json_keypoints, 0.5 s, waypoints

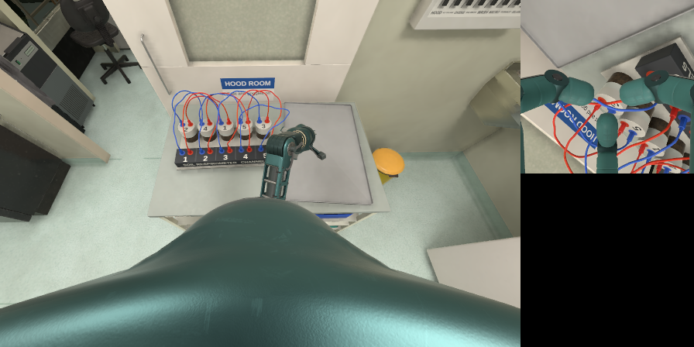R 547 -138 1072, 55 -7 -83, -29 92 -27, 25, tips 0 -21 137, 18 10 137, -18 10 137. Base. Head 0 63. Camera 94 0 1683, 45 0 -89, 0 -100 0
{"arm": {"points": [480.4, -129.0, 1171.9, 553.5, -158.1, 1078.6, 540.5, -117.1, 1066.4], "thumb": [0.0, -21.0, 136.7], "index": [17.6, 10.2, 137.0], "middle": [-17.8, 10.3, 136.6]}, "base": [0.0, 0.0, 0.000], "head": [-0.001, 1.099]}

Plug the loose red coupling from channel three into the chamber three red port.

{"arm": {"points": [574.9, -75.8, 1170.1, 657.9, -91.3, 1082.6, 640.9, -58.6, 1069.4], "thumb": [0.0, -19.4, 136.2], "index": [17.2, 9.2, 135.9], "middle": [-17.0, 9.7, 135.8]}, "head": [0.001, 1.098]}
